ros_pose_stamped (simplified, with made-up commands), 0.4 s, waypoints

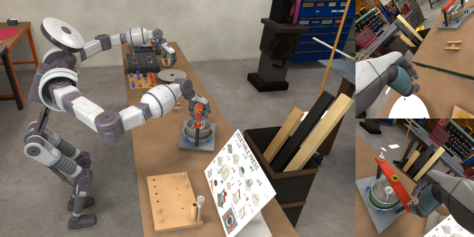R 791 -448 213, -1 -1 -100, 100 5 -1, 27, tips 22 35 152, 30 81 154, 6 83 154. L 882 415 193, 0 1 -100, -71 71 0, 16, tips 21 -40 153, 30 -76 155, 6 -76 155. Base. Camera 208 -1744 1107, 28 79 -54, 95 -32 3
right_pose: {position: {x: 0.7911, y: -0.4484, z: 0.2131}, orientation: {x: 0.689, y: 0.725, z: -0.008, w: 0.002}}
right_gripper: {position: 0.0274}
right_thumb: {thumb_x: 0.0222, thumb_y: 0.0346, thumb_z: 0.1524}
right_index: {index_x: 0.0298, index_y: 0.0814, index_z: 0.1539}
right_middle: {middle_x: 0.0058, middle_y: 0.0833, middle_z: 0.1538}
left_pose: {position: {x: 0.8818, y: 0.4149, z: 0.1929}, orientation: {x: -0.381, y: 0.924, z: 0.002, w: 0.002}}
left_gripper: {position: 0.0159}
left_thumb: {thumb_x: 0.0212, thumb_y: -0.0397, thumb_z: 0.1533}
left_index: {index_x: 0.0298, index_y: -0.0761, index_z: 0.1549}
left_middle: {middle_x: 0.0058, middle_y: -0.0759, middle_z: 0.1546}
base: {forward: 0.0000, left: 0.0000, turn_left: 0.000}

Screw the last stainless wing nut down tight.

right_pose: {position: {x: 0.7913, y: -0.4499, z: 0.1992}, orientation: {x: 0.561, y: 0.828, z: -0.001, w: 0.000}}
right_gripper: {position: 0.0323}
right_thumb: {thumb_x: 0.0212, thumb_y: 0.0316, thumb_z: 0.1534}
right_index: {index_x: 0.0298, index_y: 0.0844, index_z: 0.1549}
right_middle: {middle_x: 0.0058, middle_y: 0.0839, middle_z: 0.1543}
left_pose: {position: {x: 0.8827, y: 0.4150, z: 0.1932}, orientation: {x: -0.381, y: 0.924, z: 0.002, w: 0.002}}
left_thumb: {thumb_x: 0.0212, thumb_y: -0.0398, thumb_z: 0.1533}
left_index: {index_x: 0.0297, index_y: -0.0760, index_z: 0.1549}
left_middle: {middle_x: 0.0058, middle_y: -0.0765, middle_z: 0.1537}
base: {forward: 0.0001, left: 0.0000, turn_left: 0.000}
